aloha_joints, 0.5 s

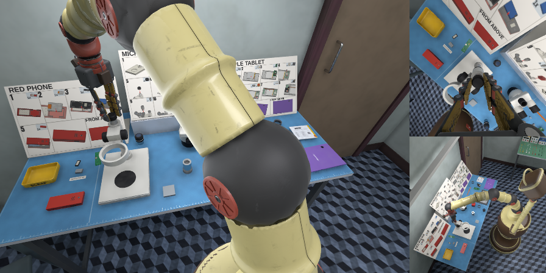R joints -34 28 17 65 1 70 159, 604 399 249, -2 0 -100, 82 -57 -1, 30. Torso joints 181. Base. Camera -13 137 695, 72 -9 -69, -11 -99 1
[-0.601, 0.489, 0.304, 1.137, 0.013, 1.218, 2.768, 0.23, 0.181, 0.000, 0.000, 0.000]

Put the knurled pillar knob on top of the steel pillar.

[-0.604, 0.487, 0.306, 1.141, 0.004, 1.214, 2.775, 0.32, 0.181, 0.000, 0.000, 0.000]
